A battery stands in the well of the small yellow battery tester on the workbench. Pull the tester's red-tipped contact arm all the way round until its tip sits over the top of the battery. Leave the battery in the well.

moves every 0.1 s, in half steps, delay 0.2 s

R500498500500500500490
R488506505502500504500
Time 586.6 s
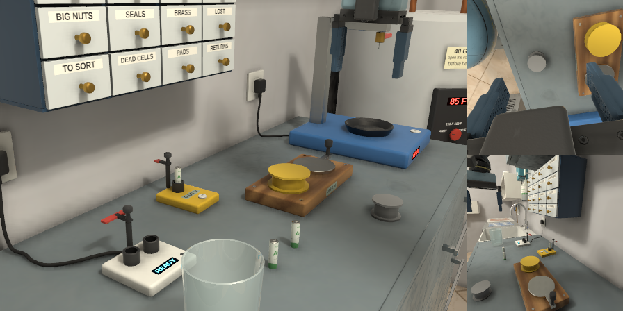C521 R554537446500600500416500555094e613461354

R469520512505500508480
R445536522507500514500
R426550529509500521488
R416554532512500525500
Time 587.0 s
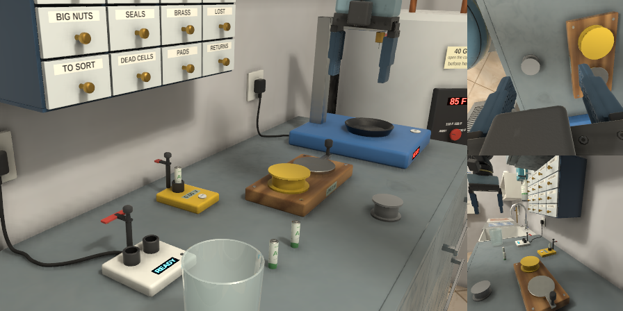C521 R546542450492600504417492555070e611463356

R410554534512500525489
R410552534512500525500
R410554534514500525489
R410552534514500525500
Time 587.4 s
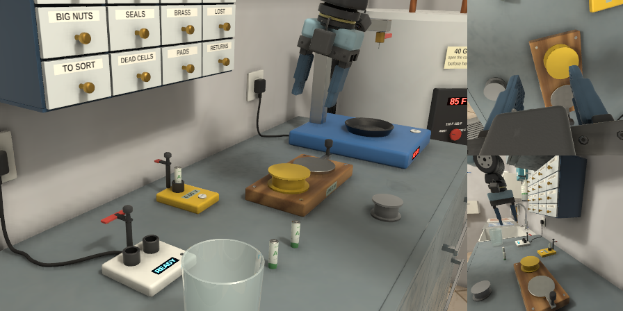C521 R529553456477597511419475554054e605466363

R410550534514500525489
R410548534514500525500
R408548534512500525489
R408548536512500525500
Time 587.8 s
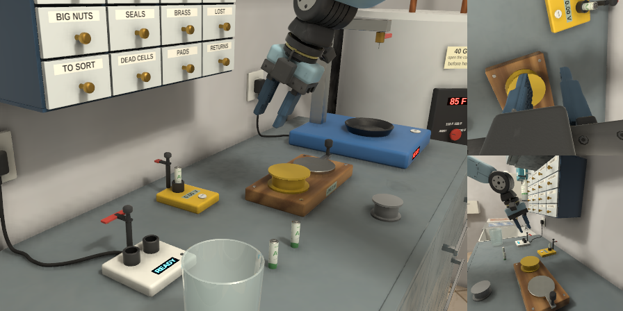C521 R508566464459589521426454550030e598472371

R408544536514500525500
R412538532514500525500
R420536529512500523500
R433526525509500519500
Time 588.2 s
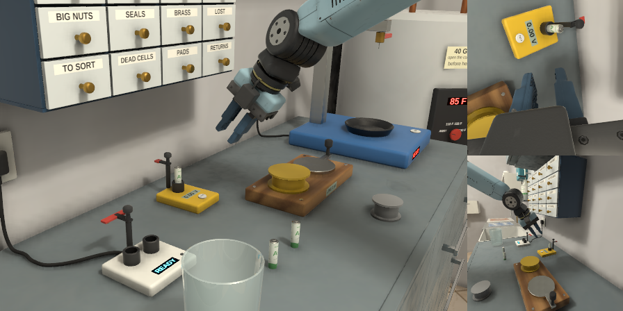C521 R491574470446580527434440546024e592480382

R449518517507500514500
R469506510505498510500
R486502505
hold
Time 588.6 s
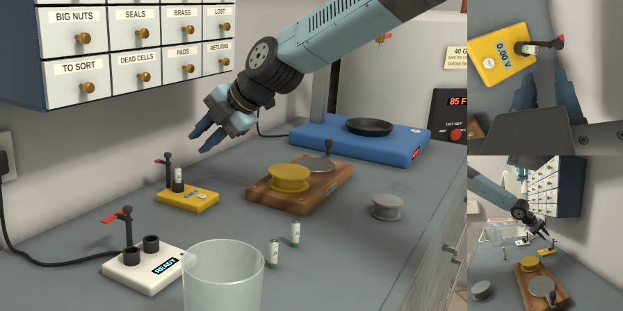C521 R479579474438573530440432542024e589486390

R498498498
hold
hold
hold
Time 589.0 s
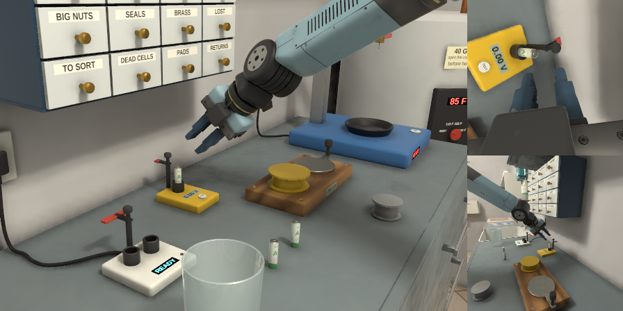C521 R479579474437572530441431542024e590486390

R500496498
hold
hold
hold
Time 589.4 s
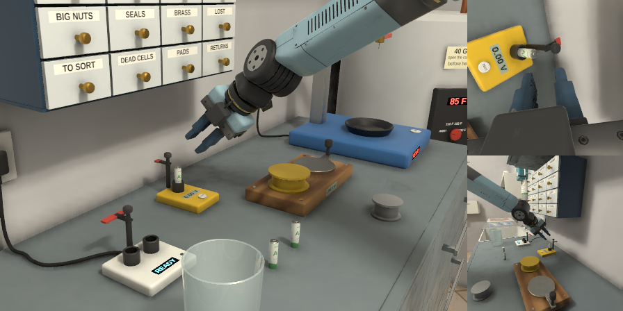C521 R479579474437572530441431542024e590486390

R484506505
R466514508
R453524511
R451522515
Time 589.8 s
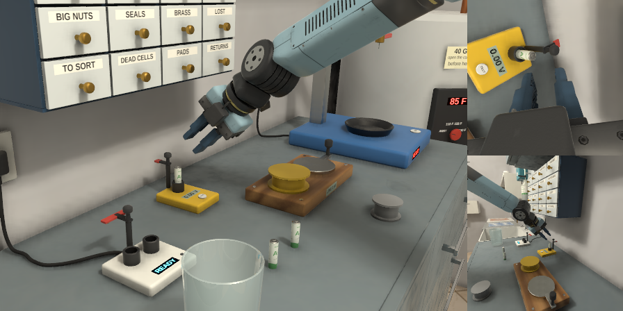C521 R476581475437572530441431542024e587489391

R455524515
R465518512
R475514510
R482512505
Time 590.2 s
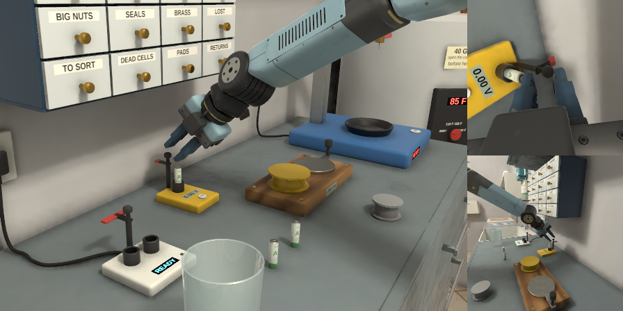C521 R466586478438572530441431542024e578496394

R492504503
hold
hold
hold
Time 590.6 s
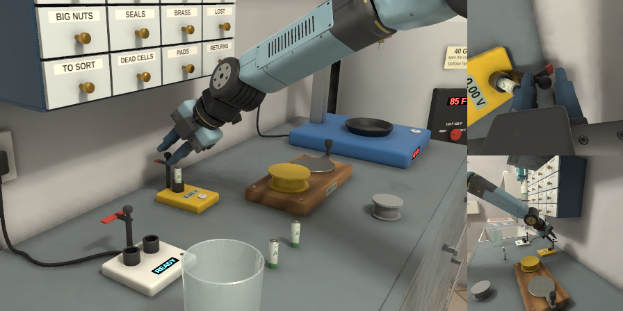C521 R464587479437572530441431542024e576498395

R500498500500500500487
hold
hold
hold
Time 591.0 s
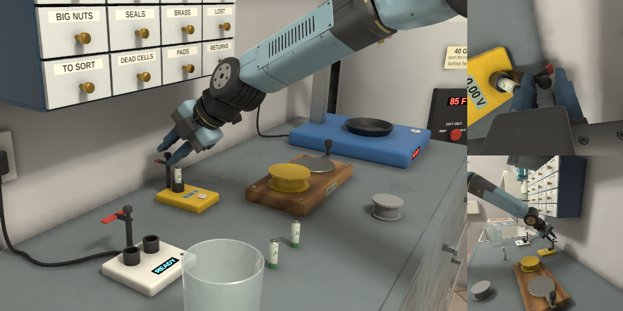C521 R464587479437572530441431542020e576498395

hold
hold
R502498500500500500496
R502500500
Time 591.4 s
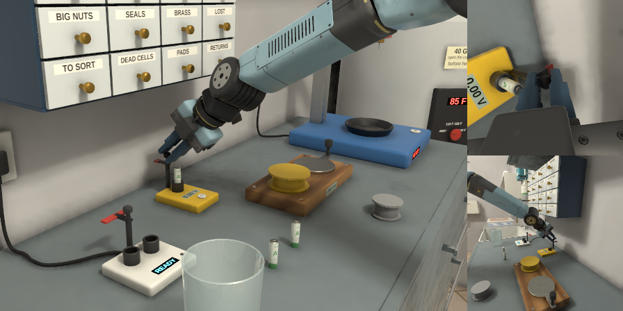C521 R464587479438572530441431542015e576498395

R500502500498504502500
R500502502486518507500
R500502500471534514500
R500504500455552521500
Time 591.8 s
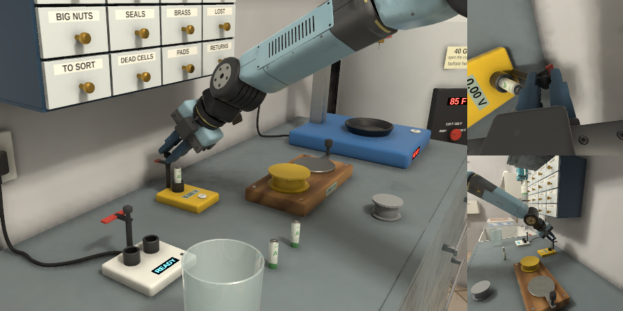C521 R464587479438572531445432548015e576497394

R498504500444564528500
R498504500438570530500
R498504500434572531500
R498504498434572531505
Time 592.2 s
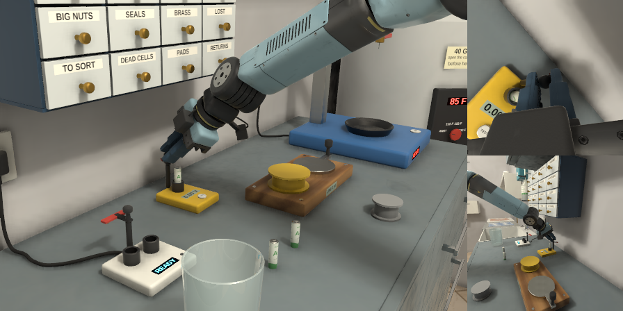C521 R464587479437571531487450586015e572497390

R498502498436572530500
R498502498436574530500
R498500500436574530500
R500498500436572530500
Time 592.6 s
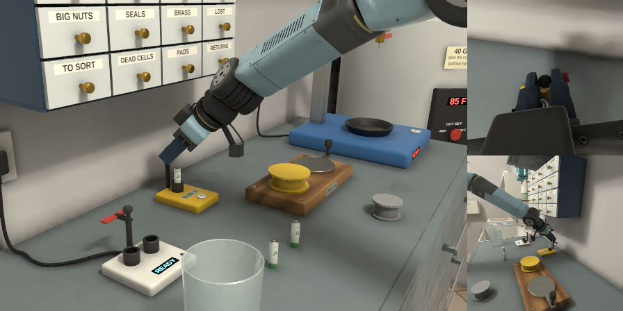C521 R464588479438572531543498590015e566498385

R500498500436570530500
R500498500436572532500
R500498500438572532500
R500500498436572532500
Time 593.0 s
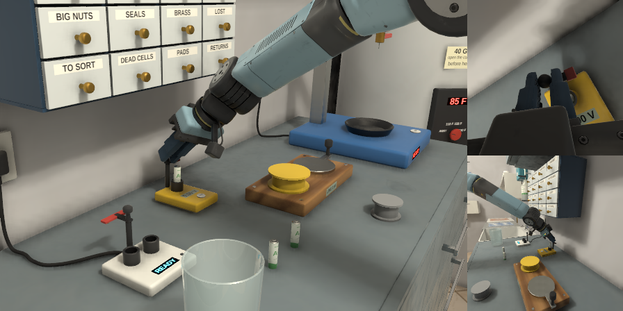C521 R464588479438572531577550539016e561499380

R500500500436572532500
R500502500442566528500
R500502500450558525500
R502502502459546521500
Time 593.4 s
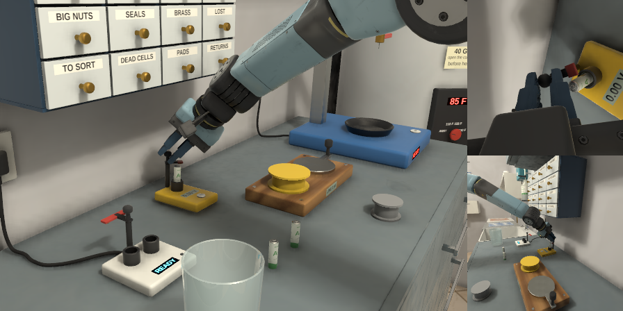C521 R464587478438572531570569480016e557500376

R502500502471534514500
R500502502484518507500
hold
hold
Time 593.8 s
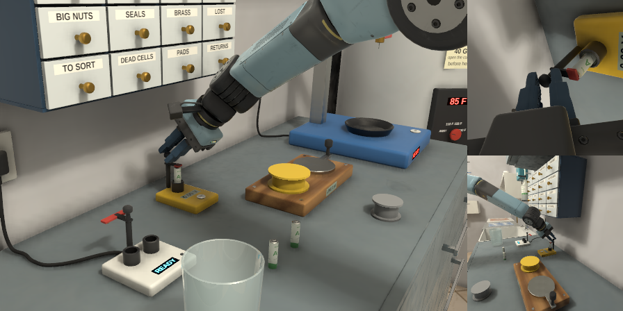C521 R464587479438572531553568449015e555500375

R500500500
R500498500500500500510
R500498500502500500506
hold
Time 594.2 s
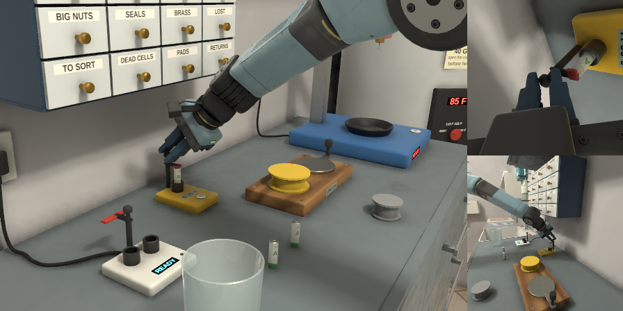C521 R464587478438572530552567448014e555500375

hold
R502498500
R508492497
R516484493
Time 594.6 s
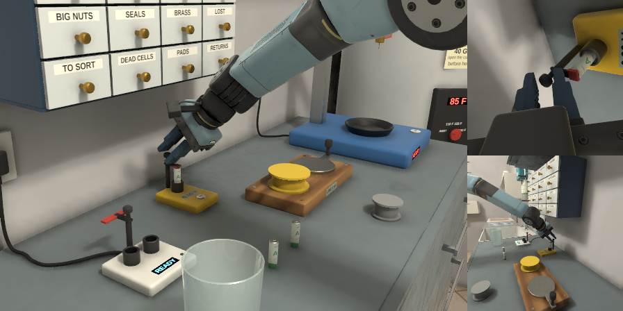C521 R464587478438572531552568449020e555500374

R529472484
R542466475500500500540
R552466468498500500540
R552472466498500500540
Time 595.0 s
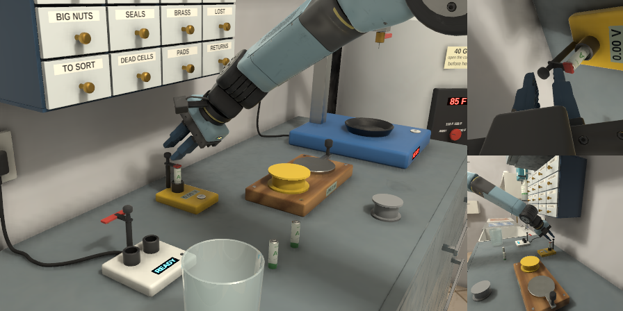C521 R470583475438572531552568449020e560494371

R544478469500500500540
R534486476500500498534
R519492487
hold
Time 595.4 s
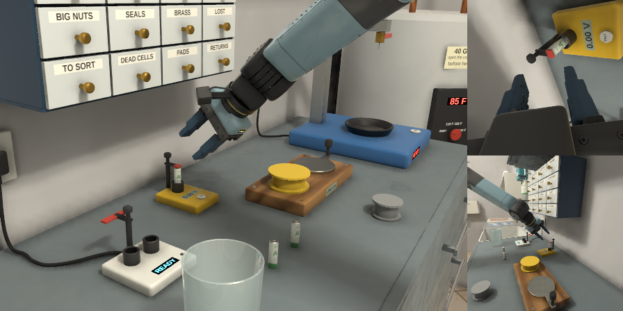C521 R479578469438572531552568449054e568485366

hold
hold
hold
hold
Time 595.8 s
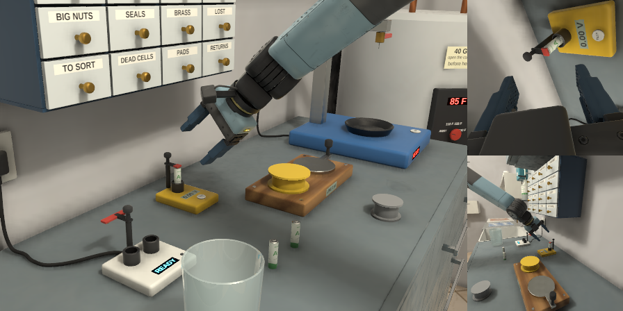C521 R480578468438572531553568448070e568485366

hold
hold
hold
R502498502
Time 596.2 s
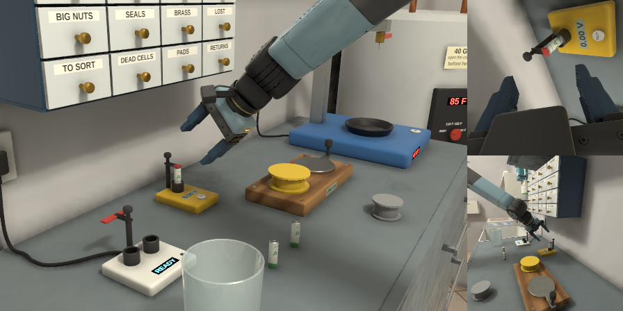C521 R480578468438572531553568448070e568485366

hold
hold
hold
hold
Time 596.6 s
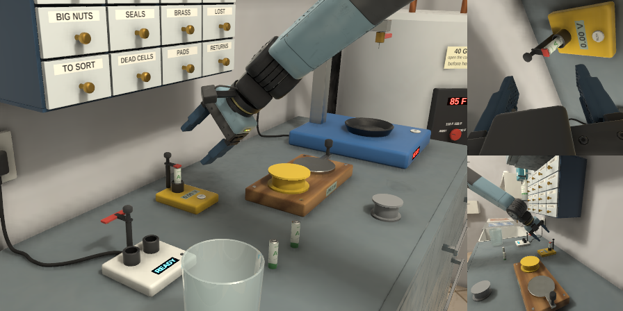C521 R480578468438572531553568448070e568485366

hold
hold
hold
hold
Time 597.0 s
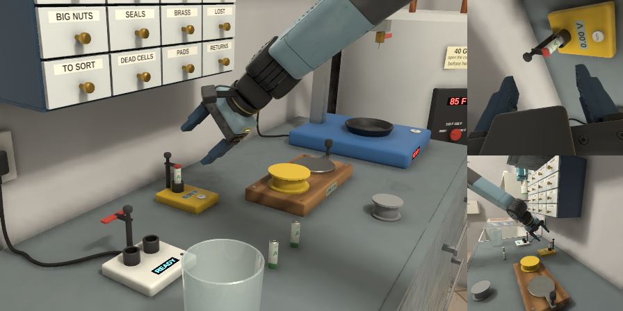C521 R480578468438572531553568448070e568485366

hold
hold
hold
hold
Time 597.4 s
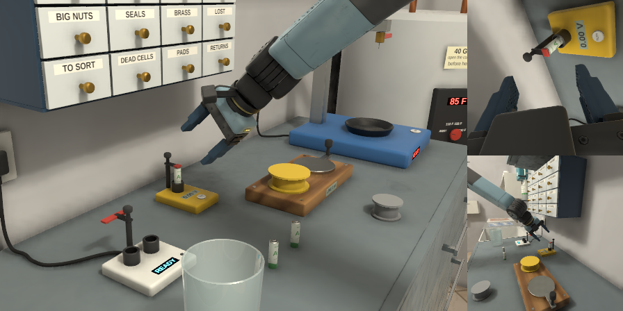C521 R480578468438572531553568448070e568485366

hold
hold
hold
hold
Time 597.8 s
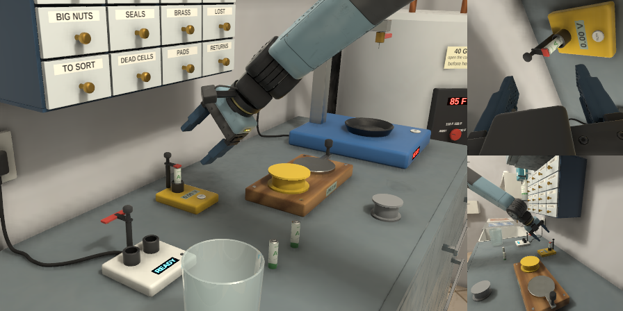C521 R480578468438572531553568448070e568485366

hold
hold
hold
hold
hold
hold
hold
hold
hold
hold
hold
hold
hold
hold
hold
hold
hold
hold
hold
hold
hold
hold
hold
hold
hold
hold
hold
hold
hold
hold
hold
hold
hold
hold
hold
hold
hold
hold
hold
R500498500
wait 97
done
